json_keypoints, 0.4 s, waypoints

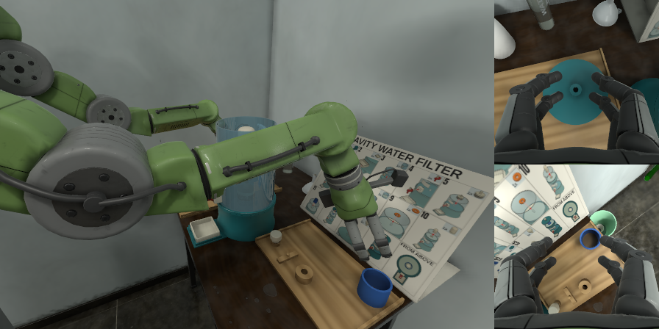R 575 -361 155, 41 -28 -87, -75 -65 -15, 71, tips 18 -44 147, 18 43 147, -18 44 146, -18 -43 147. L 684 148 104, 52 -28 -81, -48 -88 0, 44, tips 18 30 146, 18 -30 146, -18 -30 146, -18 29 147. Base. Camera 160 -473 471, 58 70 -42, 77 -64 1
{"right": {"points": [526.2, -327.2, 259.2, 609.3, -331.1, 161.4, 540.9, -390.0, 148.1], "thumb": [18.2, -43.9, 146.8], "index": [18.4, 43.5, 146.6], "middle": [-18.4, 43.9, 146.5], "ring": [-18.4, -43.3, 146.8]}, "left": {"points": [621.9, 182.1, 201.4, 668.7, 120.4, 104.4, 699.1, 176.3, 104.3], "thumb": [18.5, 29.7, 146.3], "index": [18.4, -30.0, 146.3], "middle": [-18.4, -30.0, 146.4], "ring": [-18.4, 29.3, 146.6]}, "base": [0.0, 0.0, 0.000]}

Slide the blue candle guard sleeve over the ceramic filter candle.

{"right": {"points": [523.2, -363.5, 207.8, 604.4, -362.3, 108.3, 553.7, -438.6, 108.2], "thumb": [18.2, -44.3, 146.8], "index": [18.4, 43.6, 146.5], "middle": [-18.4, 44.2, 146.5], "ring": [-18.4, -43.7, 146.8]}, "left": {"points": [621.9, 182.0, 201.4, 668.7, 120.1, 104.4, 699.2, 176.4, 104.3], "thumb": [18.5, 30.0, 146.3], "index": [18.4, -30.4, 146.4], "middle": [-18.4, -30.4, 146.4], "ring": [-18.4, 29.8, 146.7]}, "base": [0.1, -0.2, 0.000]}
